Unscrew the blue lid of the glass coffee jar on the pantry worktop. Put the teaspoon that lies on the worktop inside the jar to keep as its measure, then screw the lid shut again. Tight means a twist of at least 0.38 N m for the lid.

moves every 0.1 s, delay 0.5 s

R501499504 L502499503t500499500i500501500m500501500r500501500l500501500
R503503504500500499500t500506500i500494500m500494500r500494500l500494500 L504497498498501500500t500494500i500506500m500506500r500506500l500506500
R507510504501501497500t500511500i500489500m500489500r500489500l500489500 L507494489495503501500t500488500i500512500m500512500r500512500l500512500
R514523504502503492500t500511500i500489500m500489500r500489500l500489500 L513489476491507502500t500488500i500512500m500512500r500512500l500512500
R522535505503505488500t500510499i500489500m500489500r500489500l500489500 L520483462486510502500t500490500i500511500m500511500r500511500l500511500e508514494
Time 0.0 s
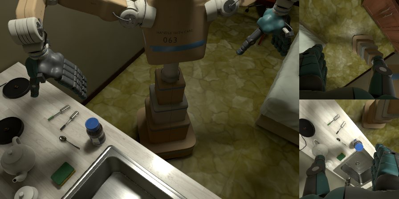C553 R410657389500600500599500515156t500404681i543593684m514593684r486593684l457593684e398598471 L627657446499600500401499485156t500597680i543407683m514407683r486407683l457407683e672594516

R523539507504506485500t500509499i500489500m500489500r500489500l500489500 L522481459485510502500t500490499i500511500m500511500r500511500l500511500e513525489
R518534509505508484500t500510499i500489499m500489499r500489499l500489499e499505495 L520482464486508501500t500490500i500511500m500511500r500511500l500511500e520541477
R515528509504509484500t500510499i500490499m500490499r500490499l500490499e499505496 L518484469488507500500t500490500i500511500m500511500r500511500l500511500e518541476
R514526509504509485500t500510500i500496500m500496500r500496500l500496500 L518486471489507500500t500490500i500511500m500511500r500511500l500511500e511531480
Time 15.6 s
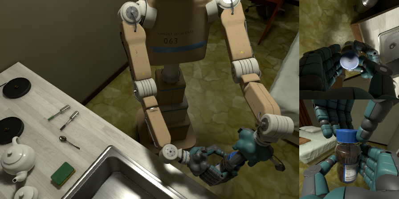C553 R583730333597520484485495401068t500449680i543543684m514543684r486543684l457543684e493697422 L588709335487599499423489437056t500544680i543463683m514463683r486463683l457463683e601662418

L499497502505444501500
L499497502505444500500
L500497502505444500500
R500496505501500500500 L500497502506444500500
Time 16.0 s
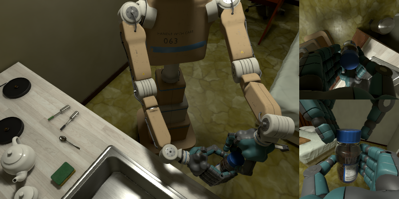C553 R583730333597519484485495401068t500449680i543543684m514543684r486543684l457543684e493697422 L588708335486599500505501400056t500544680i543463683m514463683r486463683l457463683e602662417

Ri500487497 L500498502506444500500
L500498502506445500500
L500498502506445500500
L500497502507444500500
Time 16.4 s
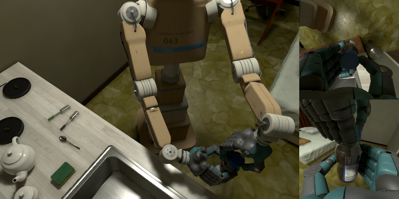C553 R583730333597519484485496401068t500449680i543543684m514543684r486543684l457543684e493697422 L587708335485599500570511429056t500544680i543463683m514463683r486463683l457463683e602662418

L499497502507444500500
Rt500526496i500487498m500487498r500487498l500487498 L499497502507445500500
L500497503505457501500
L500494503502479501500
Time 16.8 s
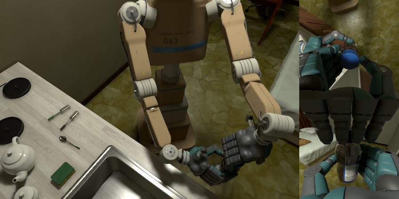C553 R584730333597518484484497401068t500449680i543543684m514543684r486543684l457543684e493697422 L587708335485599499599515505056t500544680i543463683m514463683r486463683l457463683e602663418

L501494504
hold
hold
hold
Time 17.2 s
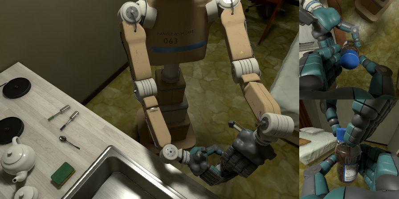C553 R584730334597519484484497401067t500449680i543543684m514543684r486543684l457543684e493697422 L587708335486599499564510576056t500544680i543463683m514463683r486463683l457463683e601662418

hold
L499498503
L499497504
L498496505
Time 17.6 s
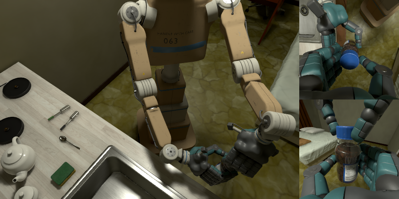C553 R584730334597519484485497401067t500449680i543542684m514543684r486542684l457542684e493697423 L587707335485599498556510583056t500544680i543463683m514463683r486463683l457463683e602663418

hold
hold
hold
R498500504
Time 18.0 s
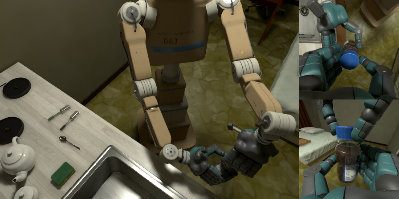C553 R584730334597519484484497401067t500449680i543542684m514543684r486542684l457542684e493697423 L587707335485599498556510582056t500544680i543463683m514463683r486463683l457463683e602663418

R498504505
R497509508500499500500
R497513513
R497514525500498499500
